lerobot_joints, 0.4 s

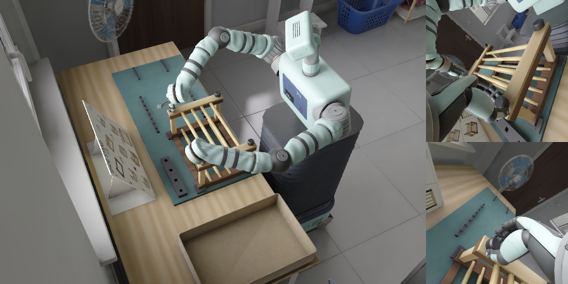R joints 130 35 -131 68 152 -112 173, 601 -215 201, 0 0 -100, -15 -99 0, 20, tips 13 23 104, 19 56 105, 3 56 105. L joints 93 36 -53 50 152 -117 -38, 601 95 203, 1 -1 -100, 40 92 0, 21, tips 13 -22 104, 18 -57 105, 3 -55 105. Torso joints 186. Base. Camera 1005 1002 1489, -29 -58 -76, -90 43 1
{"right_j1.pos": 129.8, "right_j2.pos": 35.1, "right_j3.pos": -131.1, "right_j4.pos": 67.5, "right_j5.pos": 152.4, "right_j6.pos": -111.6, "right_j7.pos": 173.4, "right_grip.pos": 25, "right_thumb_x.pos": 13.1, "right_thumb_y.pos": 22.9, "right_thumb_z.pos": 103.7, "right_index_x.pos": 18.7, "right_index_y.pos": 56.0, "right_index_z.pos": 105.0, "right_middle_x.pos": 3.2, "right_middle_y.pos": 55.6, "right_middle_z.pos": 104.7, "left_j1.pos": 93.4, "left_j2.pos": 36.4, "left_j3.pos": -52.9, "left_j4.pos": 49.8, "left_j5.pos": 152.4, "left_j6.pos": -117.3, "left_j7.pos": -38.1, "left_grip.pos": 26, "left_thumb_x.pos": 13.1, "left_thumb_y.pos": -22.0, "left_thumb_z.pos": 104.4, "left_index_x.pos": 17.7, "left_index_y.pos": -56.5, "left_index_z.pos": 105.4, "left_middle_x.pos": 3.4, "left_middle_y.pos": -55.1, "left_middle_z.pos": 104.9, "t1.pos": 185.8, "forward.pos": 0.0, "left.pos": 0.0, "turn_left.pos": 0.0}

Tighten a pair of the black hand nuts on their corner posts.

{"right_j1.pos": 130.0, "right_j2.pos": 35.4, "right_j3.pos": -131.1, "right_j4.pos": 67.7, "right_j5.pos": 152.5, "right_j6.pos": -111.7, "right_j7.pos": 173.3, "right_grip.pos": 7, "right_thumb_x.pos": 16.2, "right_thumb_y.pos": 38.8, "right_thumb_z.pos": 98.8, "right_index_x.pos": 17.5, "right_index_y.pos": 43.4, "right_index_z.pos": 101.5, "right_middle_x.pos": 3.6, "right_middle_y.pos": 52.1, "right_middle_z.pos": 103.1, "left_j1.pos": 93.4, "left_j2.pos": 36.7, "left_j3.pos": -52.9, "left_j4.pos": 50.5, "left_j5.pos": 152.4, "left_j6.pos": -117.0, "left_j7.pos": -37.5, "left_grip.pos": 7, "left_thumb_x.pos": 13.4, "left_thumb_y.pos": -34.5, "left_thumb_z.pos": 101.3, "left_index_x.pos": 17.1, "left_index_y.pos": -46.4, "left_index_z.pos": 102.4, "left_middle_x.pos": 3.6, "left_middle_y.pos": -52.1, "left_middle_z.pos": 103.9, "t1.pos": 186.0, "forward.pos": 0.1, "left.pos": -0.1, "turn_left.pos": 0.0}
